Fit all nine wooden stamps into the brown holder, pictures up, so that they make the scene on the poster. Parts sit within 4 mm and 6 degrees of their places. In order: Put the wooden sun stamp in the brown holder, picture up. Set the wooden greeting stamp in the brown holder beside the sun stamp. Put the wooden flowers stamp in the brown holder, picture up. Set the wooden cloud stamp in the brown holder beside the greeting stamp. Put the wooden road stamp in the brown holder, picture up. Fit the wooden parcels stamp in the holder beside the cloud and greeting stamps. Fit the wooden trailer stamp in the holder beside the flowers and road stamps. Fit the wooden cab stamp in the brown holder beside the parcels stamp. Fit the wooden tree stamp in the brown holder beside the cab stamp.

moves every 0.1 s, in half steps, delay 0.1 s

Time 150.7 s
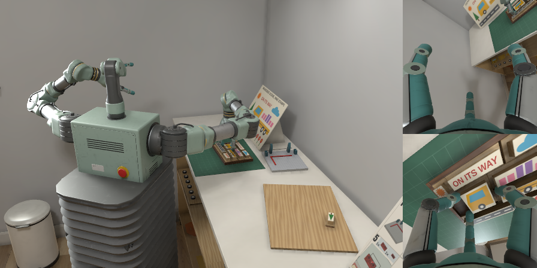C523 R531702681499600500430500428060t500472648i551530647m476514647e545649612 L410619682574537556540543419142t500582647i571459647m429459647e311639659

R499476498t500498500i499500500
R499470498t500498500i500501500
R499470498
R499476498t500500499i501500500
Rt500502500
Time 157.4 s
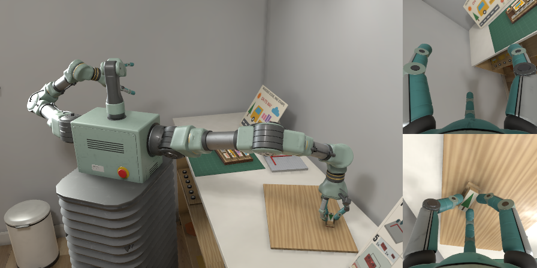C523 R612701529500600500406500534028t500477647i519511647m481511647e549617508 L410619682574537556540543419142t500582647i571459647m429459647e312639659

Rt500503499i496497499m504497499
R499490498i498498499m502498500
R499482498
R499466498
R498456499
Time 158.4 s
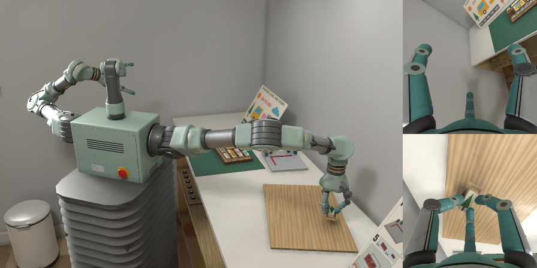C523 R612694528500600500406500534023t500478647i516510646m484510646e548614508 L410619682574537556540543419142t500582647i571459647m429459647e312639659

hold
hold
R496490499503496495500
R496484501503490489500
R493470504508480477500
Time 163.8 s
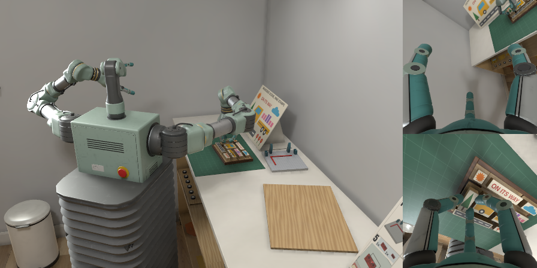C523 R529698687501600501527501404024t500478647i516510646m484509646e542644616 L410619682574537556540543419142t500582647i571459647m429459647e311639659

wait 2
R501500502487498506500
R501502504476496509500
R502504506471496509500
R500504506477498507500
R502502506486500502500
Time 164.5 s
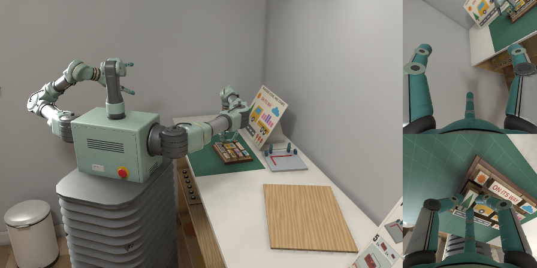C523 R529699687496599489529491405024t500478647i516510646m484509646e537642622 L410619682574537556540543419142t500582647i571459647m429459647e311639659

R504500505496500501500
R503502497510500497500
R500504492522500496500
R498510488527500494500
R498510488526500496500
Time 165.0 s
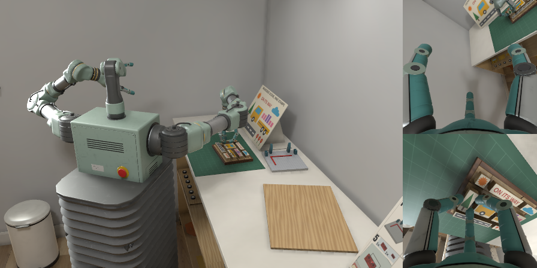C523 R529700688497600492529493405024t500478647i516510646m484509646e535642623 L410619682574537556540543419142t500582647i571459647m429459647e311639659

R500510492
hold
hold
hold
hold
Rt500503499m500499500
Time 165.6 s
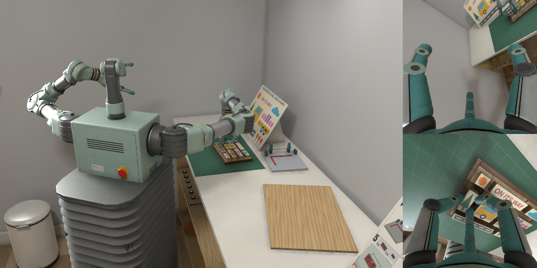C523 R529702687499600501529501404023t500477647i516509646m484509646e542645617 L410619682574537556540543419142t500582647i571459647m429459647e311639659

R499500496t500501500i500499500
Rt500499500i501500500m499500500
Rt500498500i502501500m498501500
Rt500497499i504502500m496502500
hold
Rt500498500
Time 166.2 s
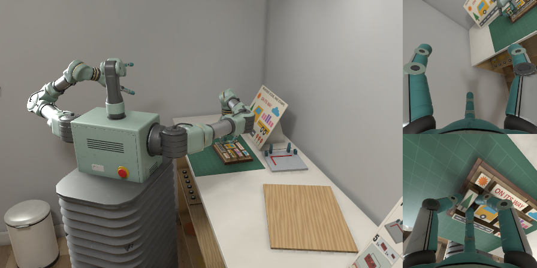C523 R529702687499600501529501404026t500475647i517510645m483509645e542645617 L410619682574537556540543419142t500582647i571459647m429459647e311639659

Rt500500501i503503501m497503501
Rm497503501
R501496498t500501500i503503501
R501490498m497503501
R501482496i503503501
R501474496i502503501m498503501
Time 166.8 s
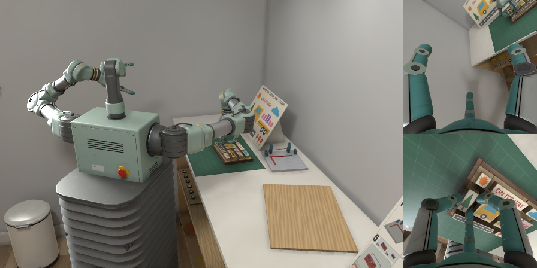C523 R529701687499600501529501404031t500474647i520511646m480510646e542645617 L410619682574537556540543419142t500582647i571459647m429459647e311639659

R501472496
R499472498i500501500m501500500
R499480498i500499500m500499500
Ri500499500m500499500
Rm499500500
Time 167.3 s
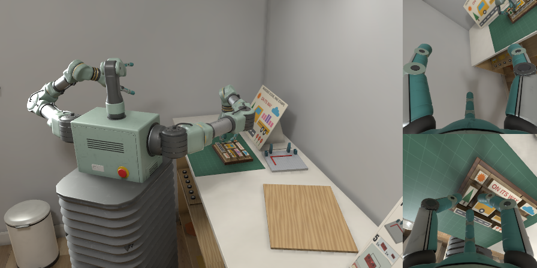C523 R529697687499600501529501404033t500474647i521513646m479512646e542642617 L410619682574537556540543419142t500582647i571459647m429459647e311639659

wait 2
R499488496501498496500t500492500i508504501m493505501
R496476495502496487500t500484500i515509501m485509501
R489464484503494474500t500480499i519511500m482511500
R481454472505492461500
R469448451505490446500t500493500e499452498
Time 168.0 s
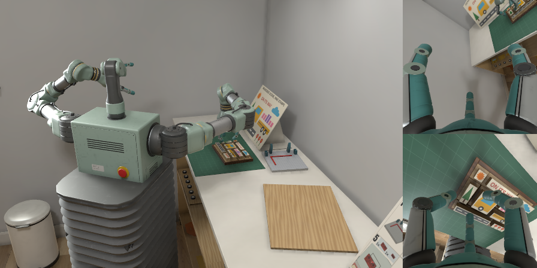C523 R529694687505600502531500405063t500459647i534520647m466520647e542640617 L410619682574537556540543419142t500582647i571459647m429459647e311639659

R455444434504488436500m497502500e492430500
R445438422502486430500e471398513
R444434419500486431500e449370519
R449436419497488436500e434368524
R457444425496490445500e426384524
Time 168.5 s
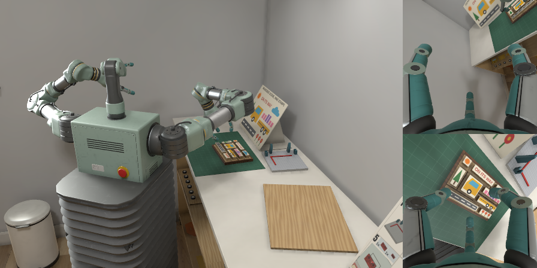C523 R521682675546589507537488408079t500452647i542524646m459524647e539623617 L410619682574537556540543419142t500582647i571459647m429459647e311639659

R464458438494490458500e429408521
R474470449493490469500
R480482462492492481500
R488490474495496489500
R493494485
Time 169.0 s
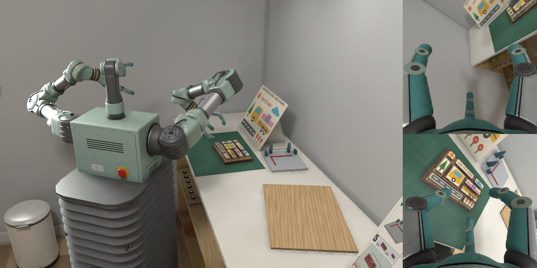C523 R514674663570571508538473411079t500452647i542524646m459524647e526604621 L409619682574537556540542419142t500582647i571459647m429459647e311639659

hold
hold
hold
hold
hold
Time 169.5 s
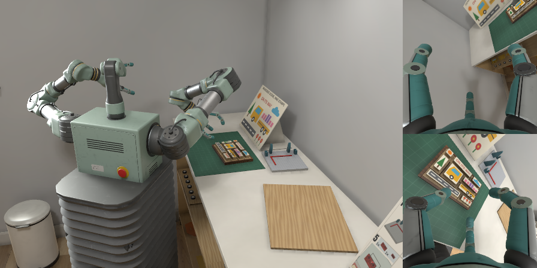C523 R513673661571570508538471412079t500452647i542524646m459524647e525603621 L410619682574537556540542419142t500582647i571459647m429459647e311639659

hold
hold
hold
hold
hold
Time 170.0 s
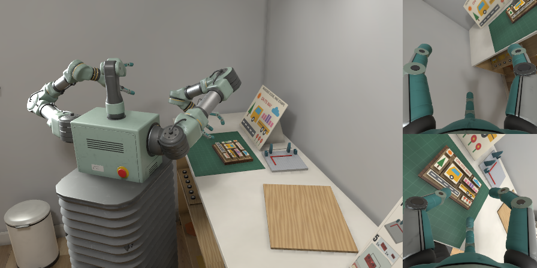C523 R513673661571570508538471412079t500452647i542524646m459524647e525603621 L410619682574537556540543419142t500582647i571459647m429459647e311639659

done
